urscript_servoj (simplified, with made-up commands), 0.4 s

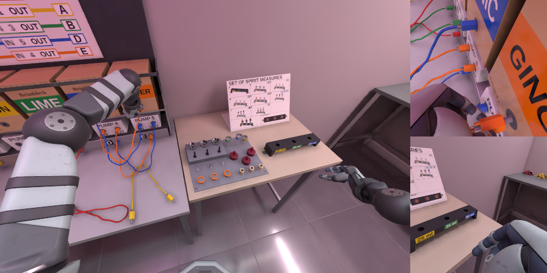R joints 140 112 65 137 76 29 -4, 410 -417 192, 52 37 -77, 57 -82 0, 16, tips 13 19 105, 13 60 105, 6 36 62, -9 34 56. L joints 116 16 48 47 66 -12 77, 713 305 243, 78 -18 -60, 28 -76 59, 5, tips 12 -27 104, 13 -53 106, 6 -37 53, -9 -36 47. Torso joints 812. Base. Head 0 45. Camera 135 -2 648, 71 0 -71, 0 -100 0
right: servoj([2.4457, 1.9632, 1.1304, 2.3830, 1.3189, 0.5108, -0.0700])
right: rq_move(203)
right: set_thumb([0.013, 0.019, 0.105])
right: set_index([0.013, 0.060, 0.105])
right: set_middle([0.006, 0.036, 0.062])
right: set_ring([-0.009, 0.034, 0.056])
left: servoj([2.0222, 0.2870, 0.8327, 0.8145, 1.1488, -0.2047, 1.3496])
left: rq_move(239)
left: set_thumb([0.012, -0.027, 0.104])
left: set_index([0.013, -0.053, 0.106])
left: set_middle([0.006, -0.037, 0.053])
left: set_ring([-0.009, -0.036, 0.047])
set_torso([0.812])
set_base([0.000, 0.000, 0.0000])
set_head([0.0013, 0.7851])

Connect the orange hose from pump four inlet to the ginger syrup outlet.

right: servoj([2.4453, 1.9577, 1.1253, 2.3798, 1.3151, 0.5130, -0.0687])
right: rq_move(202)
right: set_thumb([0.012, 0.019, 0.105])
right: set_ring([-0.009, 0.034, 0.057])
left: servoj([2.0178, 0.3016, 0.8470, 0.8631, 1.1294, -0.1244, 1.4171])
left: rq_move(255)
left: set_thumb([0.016, -0.047, 0.097])
left: set_index([0.016, -0.033, 0.098])
left: set_ring([-0.008, -0.036, 0.047])
set_base([0.000, 0.000, 0.0002])
